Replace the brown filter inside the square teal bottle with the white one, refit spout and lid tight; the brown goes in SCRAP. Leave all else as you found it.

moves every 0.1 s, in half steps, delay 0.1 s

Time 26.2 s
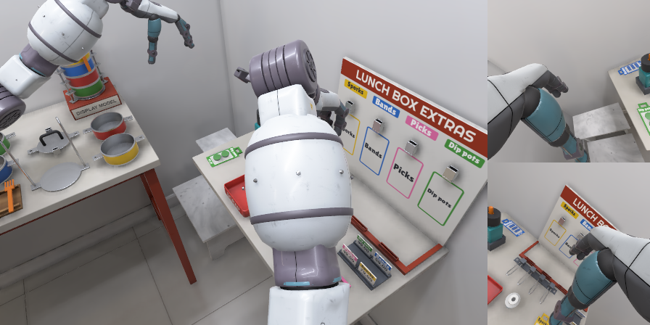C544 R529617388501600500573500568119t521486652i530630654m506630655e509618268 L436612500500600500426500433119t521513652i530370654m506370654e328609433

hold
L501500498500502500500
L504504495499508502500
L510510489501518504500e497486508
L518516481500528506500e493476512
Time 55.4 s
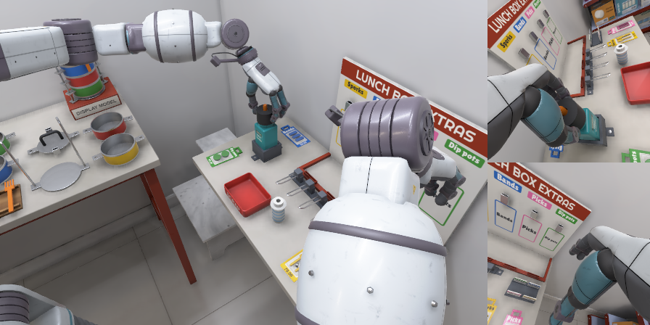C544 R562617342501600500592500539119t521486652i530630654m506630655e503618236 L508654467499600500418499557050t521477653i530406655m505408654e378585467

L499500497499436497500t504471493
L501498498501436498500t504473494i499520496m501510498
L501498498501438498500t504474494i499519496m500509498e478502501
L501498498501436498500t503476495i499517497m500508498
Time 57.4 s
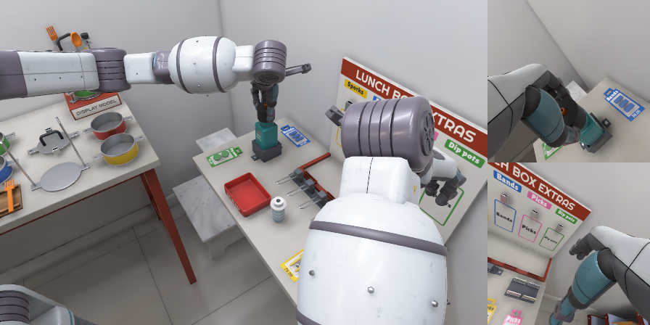C544 R563617342501600500592500539119t521486652i530630654m506630655e503618236 L509651467501600500527500404049t522477653i530407655m506409654e401602454

hold
hold
L500476500500506500500
L499452497500512500500
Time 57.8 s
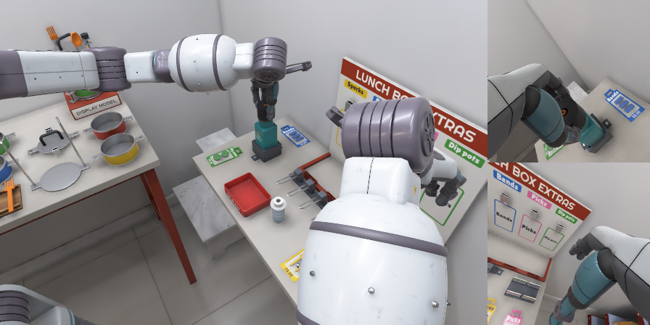C544 R563617342501600500592500539119t521486652i530630654m506630655e503618236 L509650467500600500527500404049t522477653i530407655m506409654e401602454

L493432495500518500500e484466522
L483434489499526502500e471462528
L464452476500532500500
L443484462498536499500
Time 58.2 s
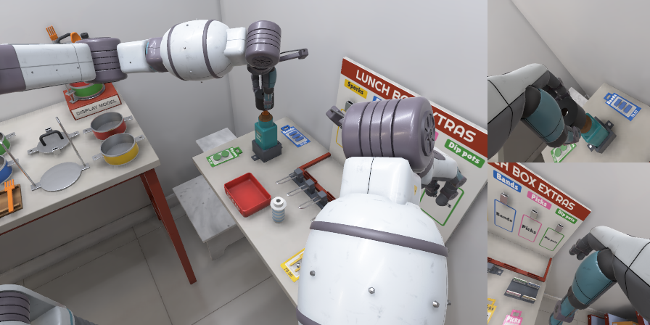C544 R563617342501600500592500539119t521486652i530630654m506630655e503618236 L507637466500600500514500401049t522477653i530407655m506409654e398596459

L437512458497536501500
L438528460497538501500
L443544462497538501500
L449552465497538501500t501478496e424482515
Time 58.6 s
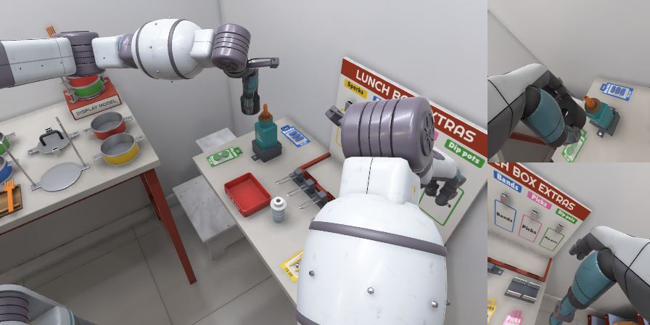C544 R563617342501600500592500539119t521486652i530630654m506630655e503618236 L495638458500600500486500401049t522477653i530407655m506409654e381593463

L456560469498536499500e429480513
L462566476498536499500
L467572480497538501500
L473574482498538499500
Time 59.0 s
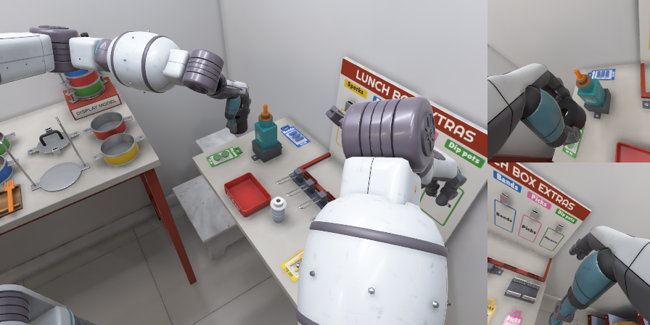C544 R563617342501600500592500539119t521486652i530630654m506630655e503618236 L486650451499600500460500408049t521477653i530407655m506409654e366590465

L478576486498536499500
L481578489498536499500
L486580491498538499500
L489582494498538499500
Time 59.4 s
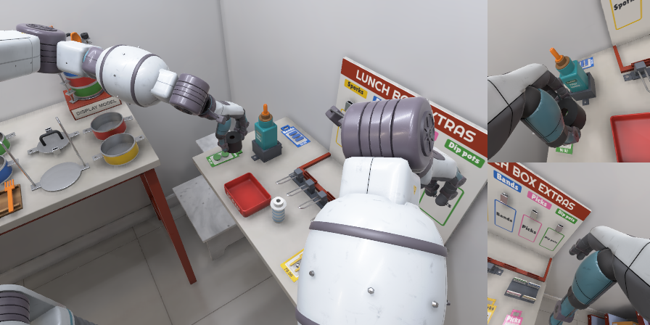C544 R563617342501600500592500539119t521486652i530630654m506630655e503618236 L481666447498600500436499423049t521477653i530407655m506409654e357589465

L492578497498536499500e485498499
L494572498498532499500
L498556499499524497500
L500546500499516497500
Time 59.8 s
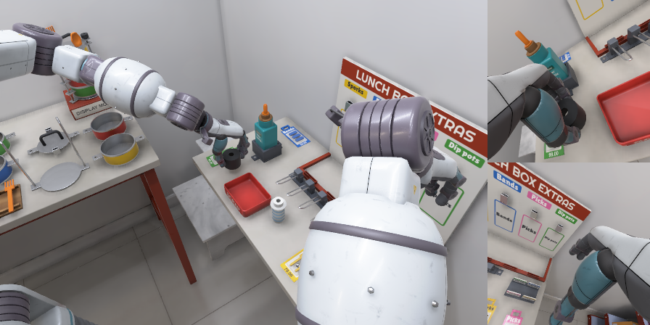C544 R563617342501600500592499539119t521486652i530630654m506630655e502617236 L479682446498600500418498443049t521477653i530407655m506409654e354589465

L499532502
L499522502498502499500
L500512500
L500504500500500500500
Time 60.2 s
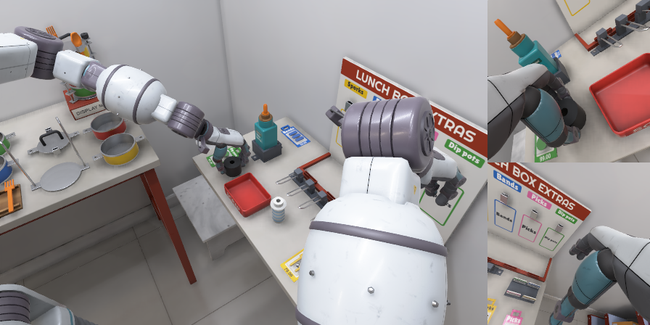C544 R563617342501600500592500539119t521486652i530630654m506630655e502617236 L479690446499600500414499449049t521477653i530407655m506409654e353592464

L500502500
hold
R499500504502500501500t500501501i500499501m500498500 Lt502483497i499512498m500505499
R494504521508500503500t500505501i500495501m500495500 L499502502500502500500t500494500i500504500m500502500
